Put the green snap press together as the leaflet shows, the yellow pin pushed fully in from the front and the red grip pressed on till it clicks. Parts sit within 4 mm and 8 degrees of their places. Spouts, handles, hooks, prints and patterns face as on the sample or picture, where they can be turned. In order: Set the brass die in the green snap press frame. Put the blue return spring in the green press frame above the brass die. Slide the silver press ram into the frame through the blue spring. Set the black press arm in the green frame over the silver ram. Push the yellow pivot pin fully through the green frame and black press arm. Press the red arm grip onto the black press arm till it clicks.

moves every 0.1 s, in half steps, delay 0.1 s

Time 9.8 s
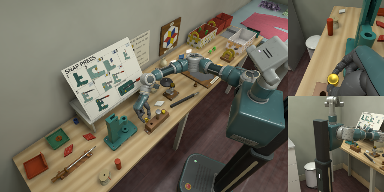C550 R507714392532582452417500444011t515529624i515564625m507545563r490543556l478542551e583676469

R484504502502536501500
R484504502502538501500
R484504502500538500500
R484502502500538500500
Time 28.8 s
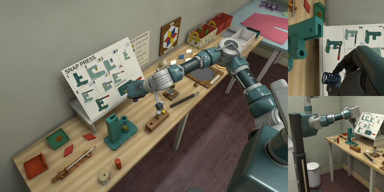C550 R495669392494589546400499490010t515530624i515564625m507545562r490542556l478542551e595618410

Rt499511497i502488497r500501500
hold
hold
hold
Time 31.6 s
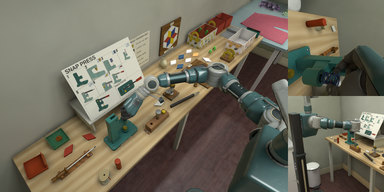C550 R478694385437577515472495404010t516529624i515564625m507545562r490543556l478542551e593650411

R499508497506500501500
R499508497506500501500t500511497
R500508496
hold
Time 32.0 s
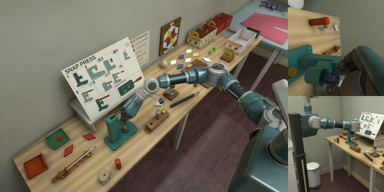C550 R478696385437576517472498404010t516529624i515564625m507545562r490543556l478542551e593650410

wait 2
Rt500506499i501494499
R503498497t501500500i500499500
Rt500499500i500501500
Rt500499500i500502500
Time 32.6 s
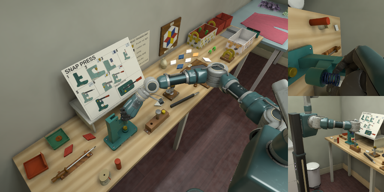C550 R478696385437576517472499404011t515529624i515565626m507545562r490543556l478542551e593650410

Rt500498500i500502500
Rt500497500i500502500
R502496496t500494500i500505500m500499504r500499502l500498502
R504492495m500499506r500498506l501497503
R516480494m500500507l500499504e515484507
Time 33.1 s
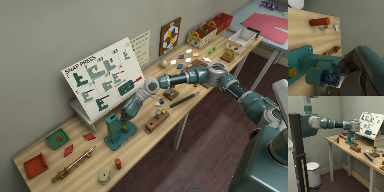C550 R479696385437576517472499404017t515524624i515569626m507544563r490542557l478541551e593650411

R526466492m500500506l500500503e522476510
R528464491m500500505r500500502l500500502e526480510
R525470489m500500504r500500502l501500502e521484507
R518478490r500500502
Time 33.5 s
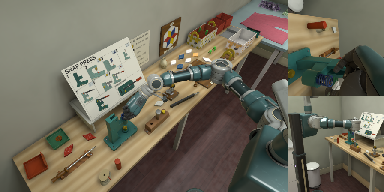C550 R483690384437576517472499404021t515522624i515572626m507544572r490541562l478540556e598646412

R511482494r500500502l500500502
R507492494r500500502l500500502
hold
Rl501500501
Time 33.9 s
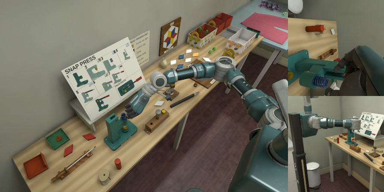C550 R486687383437576517472499404022t515521624i515572626m507544574r490541565l478539558e600644413

hold
Ri500501500
Rt500496501i500505501m499500505
Rt499486502i501515502m499504521
Rt500476500i504524500m498525542
Rt500473498i506523498m499555543
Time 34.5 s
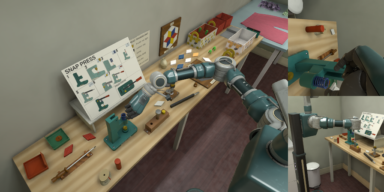C550 R486687383437576517472499404031t515516626i515579627m506543583r490541566l479539559e600644413

Rt500480497i506518497m500551526
Ri505509498m502534507
Rm502515500
hold
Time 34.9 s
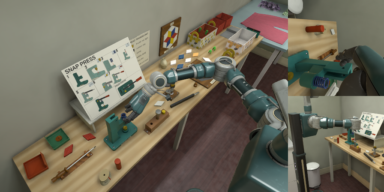C550 R486687383437576517472499404096t515488623i523605624m505599626r490541566l479539559e600644413

Rt500502501i500498501m501497500
R508500501497506497500t500508501i500492501m500489499
R515500505494512493500t500511502i500489501m500489500
R525502507491518491500t500513501i500488500m500489500
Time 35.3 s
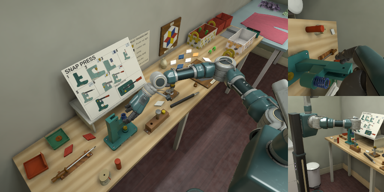C550 R487687383438577518470498405096t515490624i524602625m507599625r490541566l479539559e601643413

R533504510488524488500i500489499m500488500
R535504514486528487500i500489500m500488500
R535504514484528486500t500504499i500488500m500488500
R535504514485528484500t500509499i500489500m500495500e526480505
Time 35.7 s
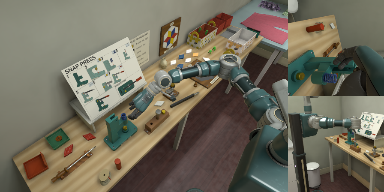C550 R493688386448583520454493411067t515503625i524586625m506584625r490541566l479539559e606641415

R536506512487526485500t500510500i500495500m500495500e525480503
R534504511487526485500t500510500i500497500m500497500e525486503
R535506514485528484500t500501500i500498500e530488502
R535506514484528486500t501505499i500495499m500495499r500500498l500500499
